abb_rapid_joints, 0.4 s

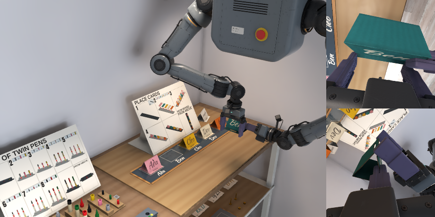R joints 8 30 -86 81 -3 40 -136, 134 73 223, 1 100 0, -80 0 60, 0. L joints -25 35 -59 120 25 -78 40, 94 118 194, -1 0 -100, 0 -100 0, 89. Torso joints 786. Base. Camera -1274 -601 1004, 70 58 -42, 65 -76 1
T_ROB_R: MoveAbsJ [7.5,30.5,-86.5,80.6,-3.4,40.1,-136.0], vmax, fine, tool0;
T_ROB_R: g_MoveTo 0.4;
T_ROB_L: MoveAbsJ [-25.1,34.9,-59.2,120.3,25.3,-77.5,40.3], vmax, fine, tool0;
T_ROB_L: g_MoveTo 88.8;
Set_torso [785.7];
Set_base [0.0,0.0,0.0];

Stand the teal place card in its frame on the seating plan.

T_ROB_R: MoveAbsJ [8.1,30.0,-88.3,79.6,-1.3,40.6,-141.7], vmax, fine, tool0;
T_ROB_R: g_MoveTo 0.0;
T_ROB_L: MoveAbsJ [-24.6,35.1,-59.8,120.4,25.5,-77.6,40.3], vmax, fine, tool0;
T_ROB_L: g_MoveTo 82.7;
Set_base [-0.1,0.0,0.0];
